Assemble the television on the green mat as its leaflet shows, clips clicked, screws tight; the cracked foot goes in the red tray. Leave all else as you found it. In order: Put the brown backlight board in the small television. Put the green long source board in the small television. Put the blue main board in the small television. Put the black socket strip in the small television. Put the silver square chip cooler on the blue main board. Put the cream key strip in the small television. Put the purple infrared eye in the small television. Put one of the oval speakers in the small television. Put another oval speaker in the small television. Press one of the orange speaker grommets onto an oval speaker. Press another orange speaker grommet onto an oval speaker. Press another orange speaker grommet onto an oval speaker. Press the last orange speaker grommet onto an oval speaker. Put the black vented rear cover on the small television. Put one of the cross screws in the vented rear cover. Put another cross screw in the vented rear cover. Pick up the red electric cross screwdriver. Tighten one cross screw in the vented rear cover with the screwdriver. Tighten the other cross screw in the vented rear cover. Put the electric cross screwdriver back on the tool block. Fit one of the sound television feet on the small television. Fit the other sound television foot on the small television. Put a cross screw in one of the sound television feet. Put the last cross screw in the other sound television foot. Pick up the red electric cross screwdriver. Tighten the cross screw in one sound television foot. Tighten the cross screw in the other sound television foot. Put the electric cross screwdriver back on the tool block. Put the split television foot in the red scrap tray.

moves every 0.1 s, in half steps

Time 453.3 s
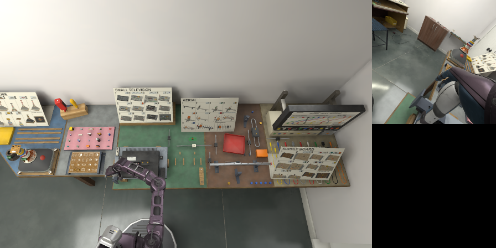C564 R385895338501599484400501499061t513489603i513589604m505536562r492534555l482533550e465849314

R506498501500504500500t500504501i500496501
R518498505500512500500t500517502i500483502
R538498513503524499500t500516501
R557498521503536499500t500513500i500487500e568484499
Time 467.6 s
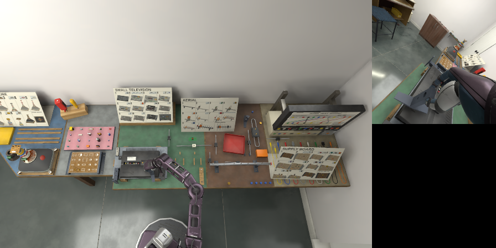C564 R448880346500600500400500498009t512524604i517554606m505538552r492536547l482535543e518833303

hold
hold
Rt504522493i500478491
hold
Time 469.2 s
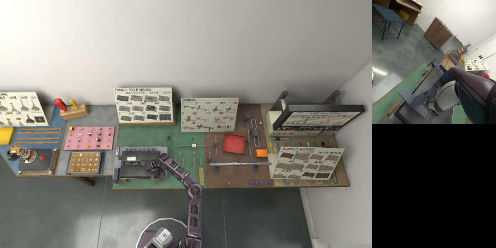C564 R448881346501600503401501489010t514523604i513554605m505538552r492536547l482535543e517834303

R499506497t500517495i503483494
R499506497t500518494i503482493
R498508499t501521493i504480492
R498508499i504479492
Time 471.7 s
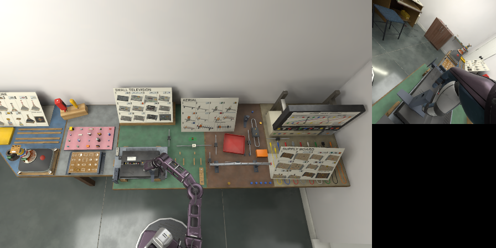C564 R448878346501600503401501489026t513513604i512566605m505537562r492534555l482532550e517833303

R499436497504500500500
R500446496514498503500
R501472494529498504500
R502500492540498505500e554484492
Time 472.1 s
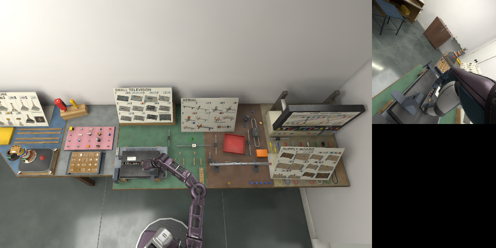C564 R448870346499599516401501488026t513513604i512566605m505537562r492534555l482532550e521828303

R502518492548498507500e557488489
R503528490554498510500
R501532489558498510500
R501532489558498510500
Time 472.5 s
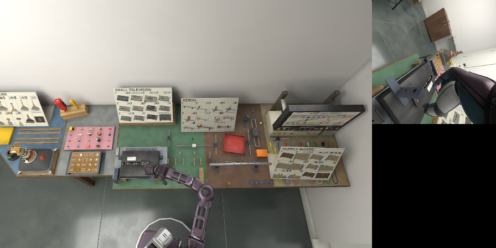C564 R449875346494586550401500487026t513513604i512566605m505537562r492534555l482532550e532826301

R499534488558496510500
R499534488558494510500
R498534490558496510500
R501532494560498511500
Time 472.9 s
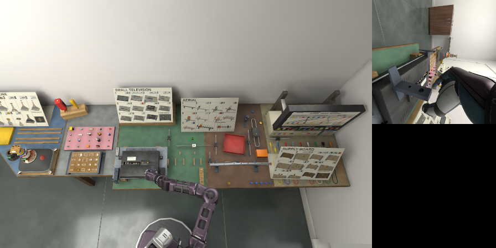C564 R448881345487561578401499484026t513513604i512566605m505537562r492534555l482532550e539839298

R500532496559500508500
R502530496554500508500
R501526498546500506500
R501518498534500504500
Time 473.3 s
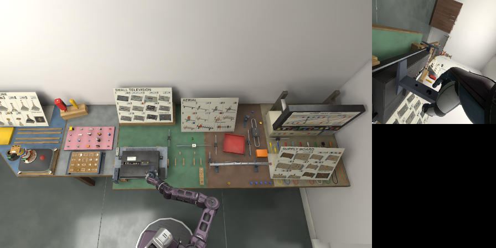C564 R449885344484532593401499483026t513513604i512566605m505537562r492534555l482532550e542863289

R500512500520500501500
R498504499509500500500
R497502501
hold
hold
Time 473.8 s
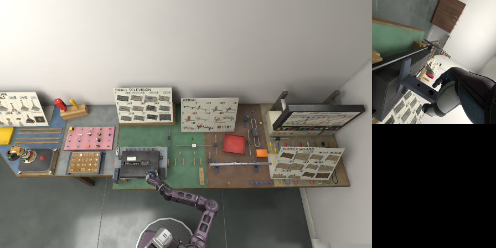C564 R449886345484526595401500483026t513513604i512566605m505537562r492534555l482532550e541869286

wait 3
R498508499500502500500t500499500i500501500
R498518499500504500500
R496536498500508500500
R496550498503510499500
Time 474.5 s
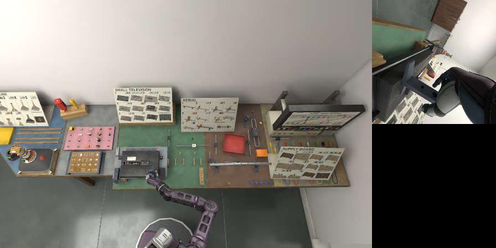C564 R449888345486526595401500485027t513512604i512566605m505537562r492534555l482532550e540872284

R497558496
R497554496
R498540499500502500500
R498526499
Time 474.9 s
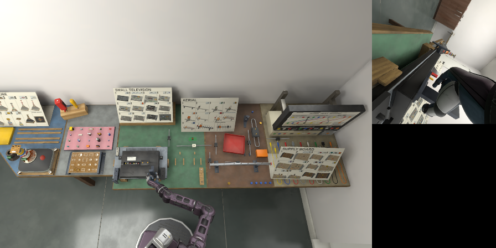C564 R449899344490525596401500489027t513512604i512567605m505537562r492534555l482532550e537881279

R498512499
hold
hold
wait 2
Rt500512500i500488500
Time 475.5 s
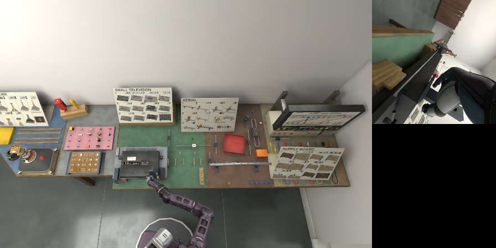C564 R449901344490525596401500490027t513512604i512567605m505537562r492534555l482532550e536882278

hold
Rt500512500i500488500
Rt500508498i501491498
Rt502519494i504481493m500500498r500500498l500501498
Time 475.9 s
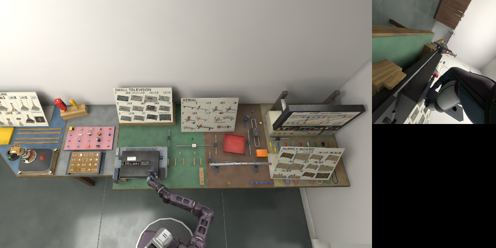C564 R449901344490525596401500490011t513523605i512556606m505537562r492534555l482532550e536882278

Rt504530486i506470485m500500497l501500498
R498494499t504532485i506470484r500500497l501500498
R498486499t504533485i505469484m500500497l501500498
R498466499r500500498l500500498
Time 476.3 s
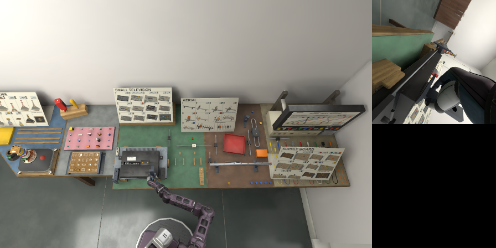C564 R449900344490525596401500490009t513524604i513554605m506537559r492534552l483533547e537881278

R498444499t503531486m500500497r500500498l500500498
R500432500494500499500t503529487i505472487r500500498l500500498
R505438498485500499500t503526489i505475489m500500497r500500498
R509456496472502497500t503524490i504477490r500500498l500501498
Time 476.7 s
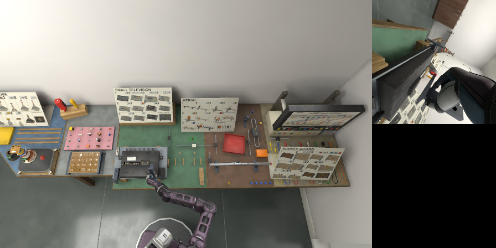C564 R449889344490529595401500490009t513524604i513554605m506537556r492534550l482533545e539872285

R513478493463502497500t502523492i503478491m500500498r500501498
R515490492454502497500t502522492m500500498
R520496492447502497500i504479492m500501498l500501499
R520498492444502496500t502521492r499501499
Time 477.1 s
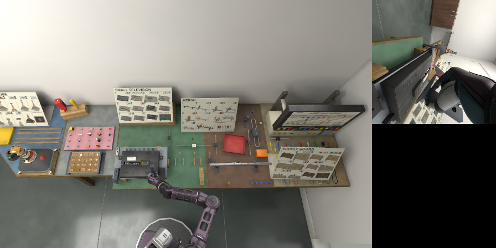C564 R452887342492555583400499491009t513524604i513554605m506537553r492535548l482534543e543858291

R519500494444502496500
R519500494444502496500t502523492i502477491
R519498494443504497500t503526490i503474489r500501499
R520498492443504497500t505528488i500472486
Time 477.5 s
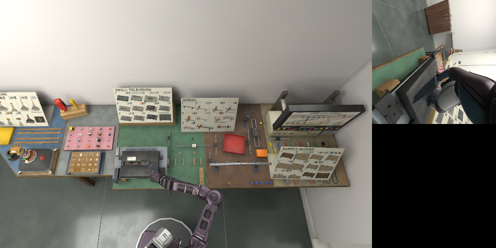C564 R457888341495582558400498493008t509525604i522553605m506538553r491536547l482535543e543841296

R520500492443504497500t510530486i497470483
R519502494444504496500t511530487i503471485
R517502493444504496500t508527488i504474488
R517502493443502497500t504525490i504477490
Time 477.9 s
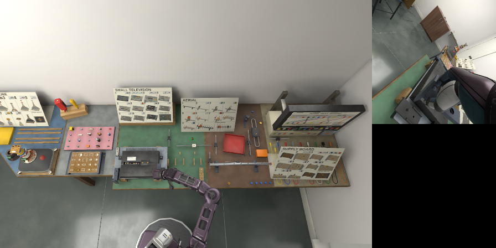C564 R461888339498596529400499497010t515524604i513554605m506538553r492536547l482535543e541835298

R517502493443502497500t500522492i503480492
R517502493447502497500t498520493i503481493e470514509
R514504494452502497500t497519493i503482493
R513518498461502498500t498518494i503483494
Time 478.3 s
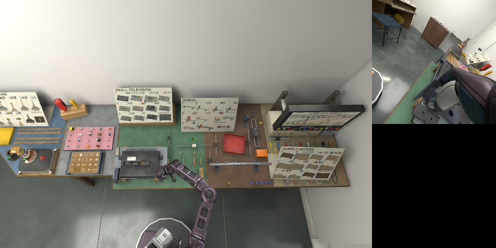C564 R465889337499599488400499499010t516524604i513554605m506538552r492536547l482535543e535839299

R508540502470502498500
R506560505481502497500t500520493i504480492
R501568507t501521493i504479492
R499562506t501522492i504478491
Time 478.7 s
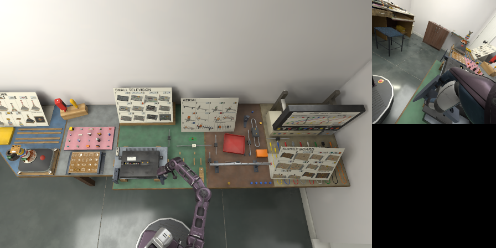C564 R466899337500596473400500499010t514524604i515554605m506538552r492536547l482535543e529846300

R497546505t502525490i503475489
R498528504t503528488i499472486
Rt507532485i497470483
Ri504470484
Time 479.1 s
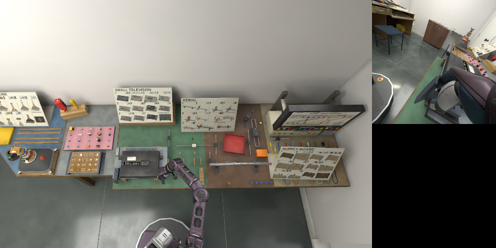C564 R466906338500596474400500500009t511524604i514554605m506538552r492536547l482535543e526850299

Rt507529487i504473487
Rt504527489i504475489
Rt502525490i504477490
Rt501523491i503478491
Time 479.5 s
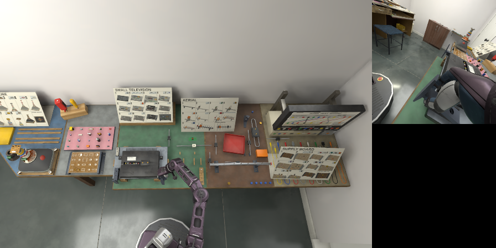C564 R466906338501597474400500500010t516524604i513554605m506538552r492536547l482535543e526850299

Rt501522492i504479492
Rt500521492i503480492
Rt500521493
Rt503525490i500474488
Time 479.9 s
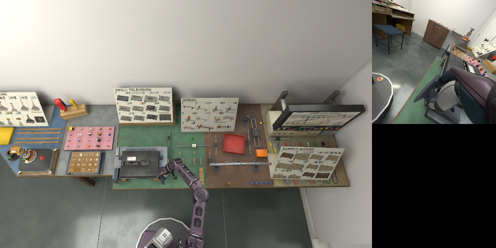C564 R466906338501597474400500500010t514524604i512555605m506538552r492536547l482535543e526850299

Rt503524491i505477490
R498500499504496502500t502523491i504478491
R498500499509494505500t502522492
R498498499514490507500e514496498
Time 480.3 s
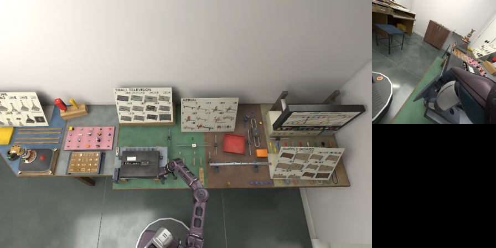C564 R466906338500597475400500498010t515524604i513554605m506538552r492536547l482535543e526851299

R498498499519488507500t501523491
R497498501517488507500
R497498501513492505500
hold
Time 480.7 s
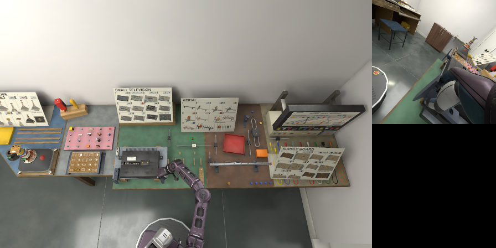C564 R466906339497599486401496491010t515524604i513554605m506538552r492536547l482535543e529850299

Rt501524491i504477490
hold
hold
Rt502525490i503475489
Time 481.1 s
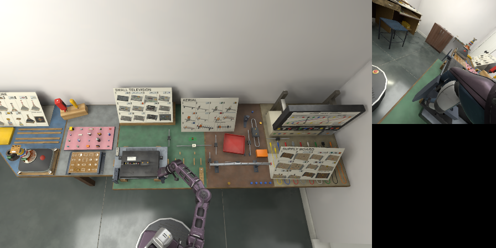C564 R466906339497599487401495490010t513524604i515554605m506538552r492536547l482535543e529850299

Rt503526489i502474488
hold
Rt503526490i505475489
hold
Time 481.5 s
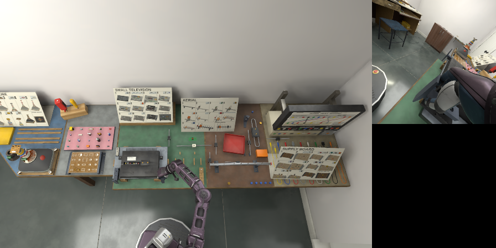C564 R466906339497599487401495490010t513524604i514554605m506538552r492536547l482535543e529850299

hold
Rt503524491i505477491
Rt502523491i504478491
R497500496502502501500t502522492i504479492
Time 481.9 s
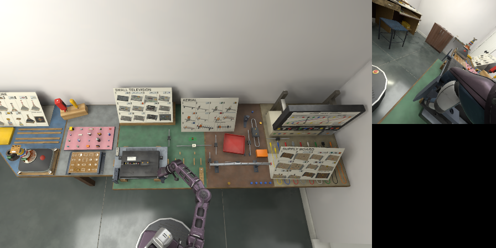C564 R466906339497599487401495490010t514524604i512554605m506538552r492536547l482535543e529850299

R497500496503506499500t502521492
R499502497503508499500
R499500497505508498500
R497502496504510500500
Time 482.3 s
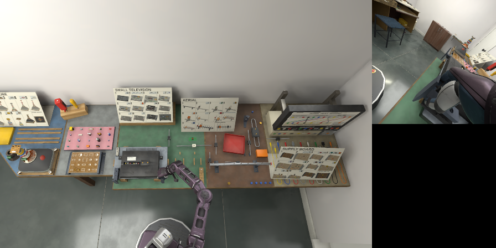C564 R466906339496599489400496494010t514524604i513554605m506538552r492536547l482535543e532850298

R497500496504510500500t502523491i504477490
R497500496503508499500
R498500499
hold
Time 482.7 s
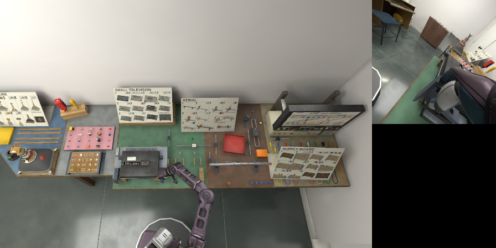C564 R466906339496600492400496499010t514524604i512554605m506538552r492536547l482535543e534850298

R498500499
hold
hold
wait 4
R498500499501498498500
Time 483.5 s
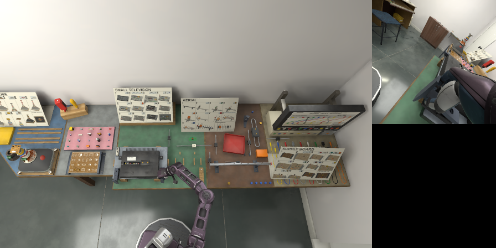C564 R466906339496600492400496499010t514524604i513554605m506538552r492536547l482535543e534850298

R498500499501496498500t501524491
R498500499502494501500
hold
R499502497500498500500
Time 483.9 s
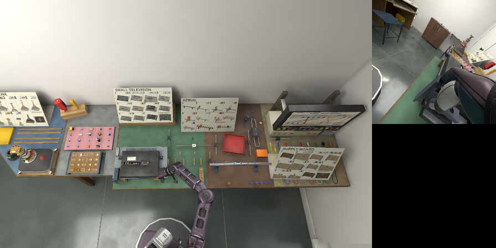C564 R466907339496600492400496496010t513524604i513554605m506538552r492536547l482535543e533850298

hold
R498504499
R498504499
R498504499
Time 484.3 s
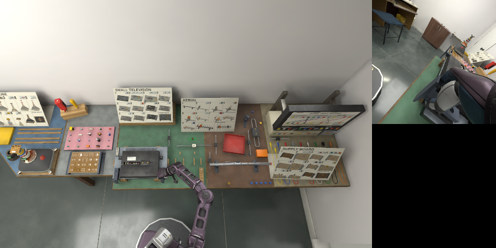C564 R466907339497600492400496496010t513524604i513554605m506538552r492536547l482535543e533851298

R498504499
R498504499
R498504499
R498504499
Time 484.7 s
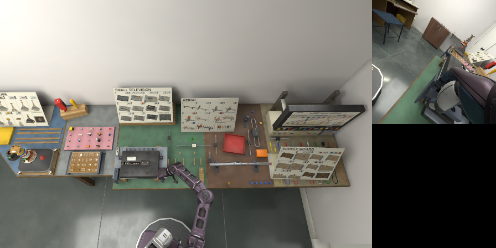C564 R466908339497600492400496496010t513524604i513554605m506538552r492536547l482535543e533851297

R498506499
R498506499
R498506499
R498506499
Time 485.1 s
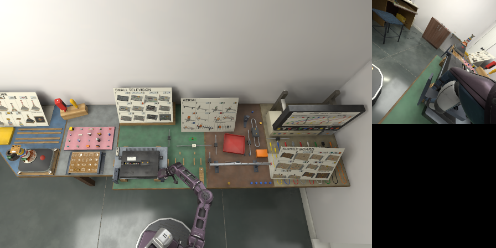C564 R466909339497600492400496496010t513524604i513554605m506538552r492536547l482535543e532852297

R498506499
R497506501
R498500499
hold
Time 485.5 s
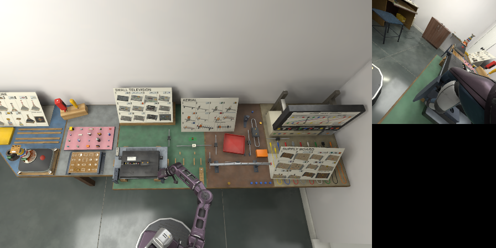C564 R466910339497600492400497496010t513524604i513554605m506538552r492536547l482535543e532852297

R498498499
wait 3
Rt501515495i502485495
Rt500503499i500497499
Rt500498500i500502500
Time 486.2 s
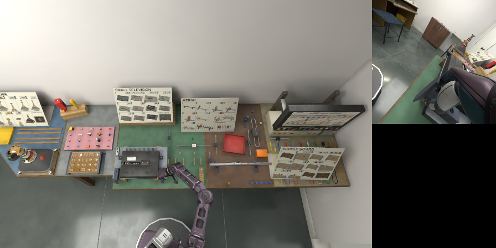C564 R466910339497600492400496496011t513523604i512555605m506538552r492536547l482535543e532852297

Rt500496500i500504500
Rt500493500i500506500m500500502r500499501l500500501
Ri500506500m500499505l501498502
Rt500496500i500503500r500498505l500499504
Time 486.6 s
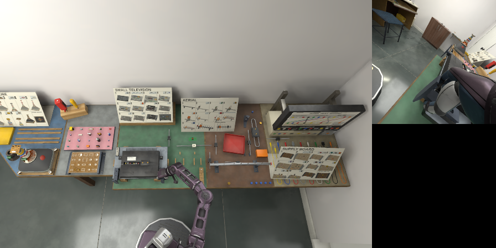C564 R466910339497600492400496496020t513516604i513562605m506537556r492535548l482534544e532852297

Rt500499500m500500505r500499504l500499503
R499496497m500500505
R499490497r500500502l500500501
R498478499m500499503l500500501
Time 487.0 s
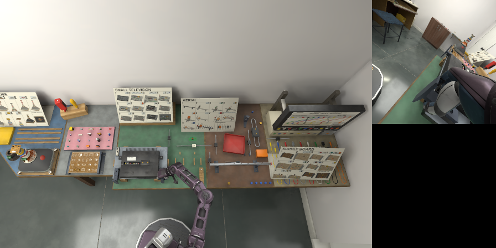C564 R466909339497600492400496496021t513516604i513562605m506537561r492534552l482533547e533852297

R498462499r500500502l500500501
R498448499r500500502l500500501
R498442499l501500501
R498446499r500500502l501500501
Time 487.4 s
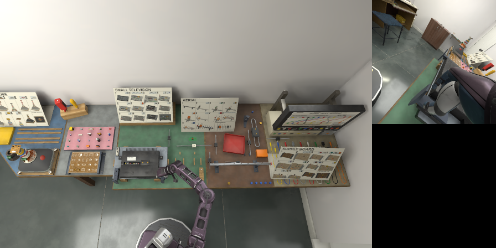C564 R466900339497600492400496496020t513516604i513562605m506536562r492534554l482533548e534847298

R498460499l500500501
R498476499l500500502
hold
R499496497
